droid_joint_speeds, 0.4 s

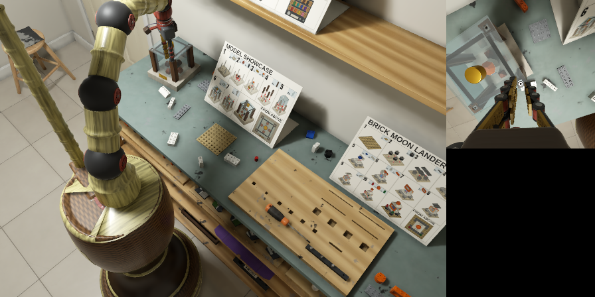R joints -41 26 24 70 0 59 52, 550 450 189, 1 0 -100, -20 -98 -1, 16. Torso joints 216. Base. Camera -65 -753 1298, 35 47 -81, 79 -61 -1

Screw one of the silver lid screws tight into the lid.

[0.02, 0.00, 0.00, 0.00, 0.00, 0.01, -2.27, 0.88, 0.000, 0.000, 0.000, 0.000]
